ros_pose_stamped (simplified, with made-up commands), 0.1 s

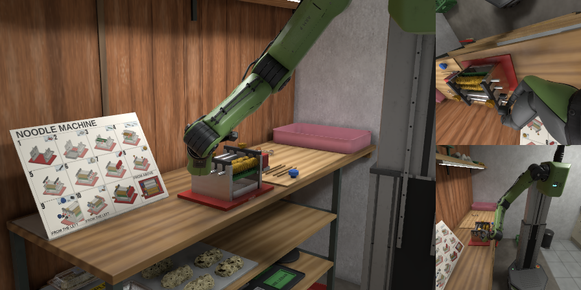R 96 -567 179, -79 -60 12, -7 -10 -99, 7, tips 15 31 124, 15 61 125, 7 45 63, -10 43 55. Base. Camera 1088 110 469, -83 -52 -22, -53 85 0
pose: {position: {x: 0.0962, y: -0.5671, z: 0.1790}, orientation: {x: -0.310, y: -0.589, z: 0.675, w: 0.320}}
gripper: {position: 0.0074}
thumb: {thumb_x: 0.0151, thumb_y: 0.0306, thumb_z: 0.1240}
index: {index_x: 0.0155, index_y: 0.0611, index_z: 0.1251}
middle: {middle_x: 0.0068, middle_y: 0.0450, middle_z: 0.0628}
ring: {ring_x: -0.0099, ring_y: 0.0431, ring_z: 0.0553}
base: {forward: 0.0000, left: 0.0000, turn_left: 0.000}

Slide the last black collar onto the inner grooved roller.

pose: {position: {x: 0.0923, y: -0.5688, z: 0.1604}, orientation: {x: -0.309, y: -0.600, z: 0.667, w: 0.316}}
gripper: {position: 0.0000}
thumb: {thumb_x: 0.0168, thumb_y: 0.0376, thumb_z: 0.1227}
index: {index_x: 0.0160, index_y: 0.0547, index_z: 0.1232}
middle: {middle_x: 0.0068, middle_y: 0.0450, middle_z: 0.0638}
ring: {ring_x: -0.0099, ring_y: 0.0431, ring_z: 0.0565}
base: {forward: -0.0001, left: 0.0000, turn_left: 0.000}
